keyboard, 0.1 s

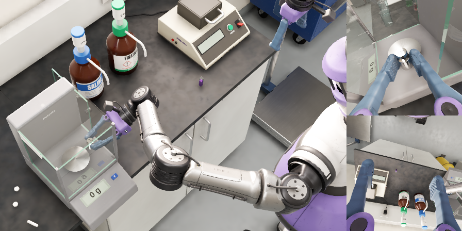R 336 1031 911, 0 100 0, -70 0 -71, 100. L -215 1403 782, -78 36 -51, -55 -2 83, 20. Camera 1541, 2 85 53, 100 -3 0

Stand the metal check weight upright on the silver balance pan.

L> a11 f3 s9 x20
